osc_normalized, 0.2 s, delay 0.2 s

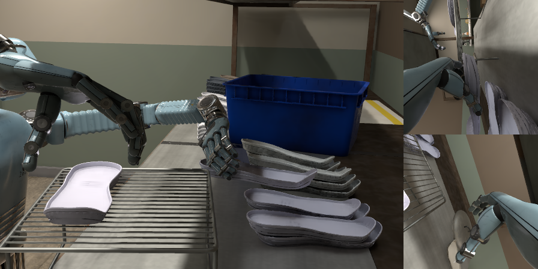R 540 -539 1273, 18 -44 -88, 95 31 4, 108, tips 16 23 127, 24 155 127, 6 155 127, -11 157 122, -28 156 103. L 702 38 1083, 76 -28 -59, 26 96 -11, 78, tips 16 -46 128, 24 -141 128, 6 -140 127, -11 -137 122, -27 -139 106. Camera 779 -1122 1459, -14 96 -24, 99 14 2

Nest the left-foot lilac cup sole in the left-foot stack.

[-0.001, -0.001, 0.000, 0.000, 0.000, 0.000, -1.00, 0.000, 0.000, 0.000, 0.000, 0.000, 0.000, 0.000, 0.000, 0.000, 0.000, 0.000, 0.000, 0.000, 0.000, 0.000, 0.230, -0.182, -0.011, -0.008, 0.006, 0.186, -0.18, 0.000, 0.000, 0.000, 0.000, 0.000, 0.000, 0.000, 0.000, 0.000, 0.000, 0.000, 0.000, 0.000, 0.000, 0.000]
